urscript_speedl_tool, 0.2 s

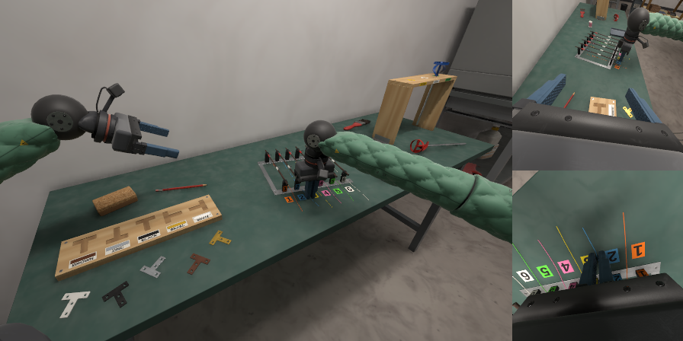R 179 466 592, 0 100 0, -97 0 -23, 7. L -225 248 531, 76 46 45, 47 8 -88, 110. Camera 1278, 0 53 85, 100 0 0

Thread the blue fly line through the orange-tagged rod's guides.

speedl(in_tool([0.000, 0.000, 0.000, 0.00, 0.00, 0.00]), a=5) # right
rq_move(224) # right
speedl(in_tool([0.000, 0.000, 0.000, 0.00, 0.00, 0.00]), a=5) # left
rq_move(0) # left
